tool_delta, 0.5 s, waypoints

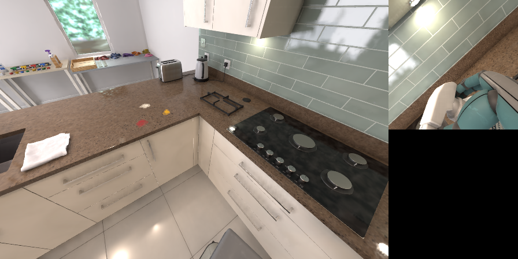R 769 358 -70, -4 14 99, 97 24 0, 48, tips 12 7 104, 17 64 105, 4 71 105. Base. Head 42 43. Camera 620, 0 68 73, 100 0 0

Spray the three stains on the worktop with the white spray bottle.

R501500500500500500485t503511499i501494500m500495499 B500501500 E502500
